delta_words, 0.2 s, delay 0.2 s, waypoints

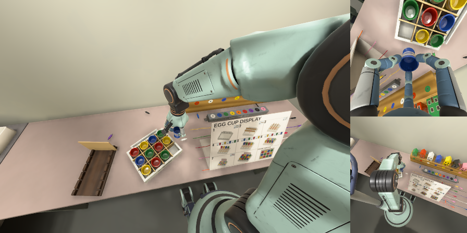R 11 507 294, 1 100 1, -43 0 90, 39, tips 0 -26 146, 23 13 146, -26 15 146. Base. Camera 685, 0 80 60, 100 0 0

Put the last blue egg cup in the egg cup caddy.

R left 21 down 28 near 47 tipnear 1 ccw 3 close 14t500514494i480489491m519489491 B500500500
